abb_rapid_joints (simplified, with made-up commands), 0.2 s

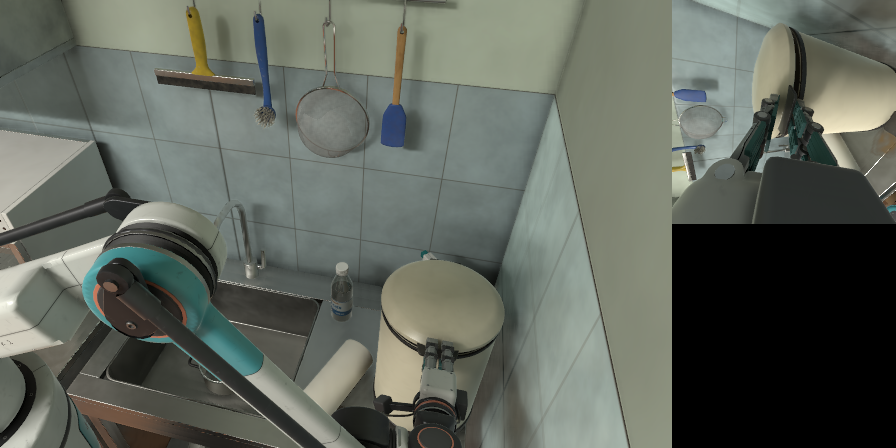R joints 52 66 148 69 83 3, 652 -425 375, 80 47 -36, -31 -18 -93, 22. Torso joints 441. Camera 153 -650 1130, 55 53 -65, 70 -72 0
MoveAbsJ [52.4,66.1,148.4,68.6,83.2,2.5], v10, fine, tool0;
g_MoveTo 21.8;
Set_torso [440.7];

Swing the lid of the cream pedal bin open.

MoveAbsJ [51.3,60.7,145.1,65.5,82.2,3.3], v200, fine, tool0;
g_MoveTo 21.7;
